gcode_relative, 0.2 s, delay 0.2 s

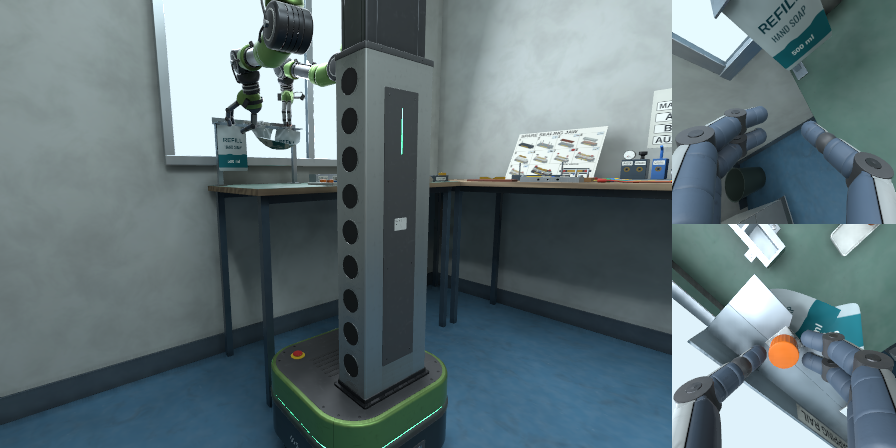R 661 -141 1107, -1 1 -100, -79 61 1, 32, tips 0 -25 145, 12 24 147, -12 24 147. L 464 183 1046, 73 15 -66, -39 -70 -59, 32, tips 0 25 146, 12 -24 147, -12 -24 147. Base. Camera -779 665 864, 79 -59 -15, -60 -80 -1

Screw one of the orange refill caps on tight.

T1 G91 G1 X0.0 Y0.0 Z0.0 A0.1 B-0.1 C8.9 S33.9
T2 G91 G1 X0.0 Y0.0 Z0.0 A0.0 B0.0 C0.0 S31.3
